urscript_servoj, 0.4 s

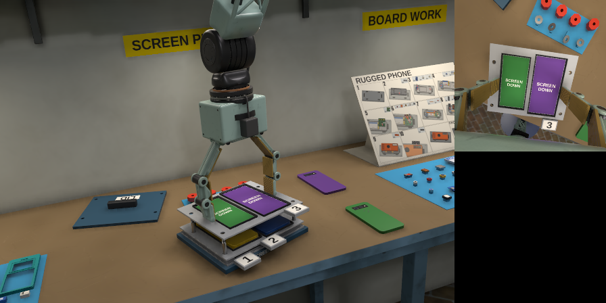R joints 77 32 114 0 34 -5, 178 -662 883, 0 0 -100, -95 -30 0, 162. Torso joints 27. Base. Camera 442 105 1277, -29 -91 -31, -94 33 -9
servoj([1.3497, 0.5505, 1.9955, -0.0019, 0.5999, -0.0790])
rq_move(21)
set_torso([0.027])
set_base([0.000, 0.000, 0.0000])

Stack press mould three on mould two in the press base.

servoj([1.3493, 0.5787, 2.0090, -0.0053, 0.5576, -0.0754])
rq_move(35)
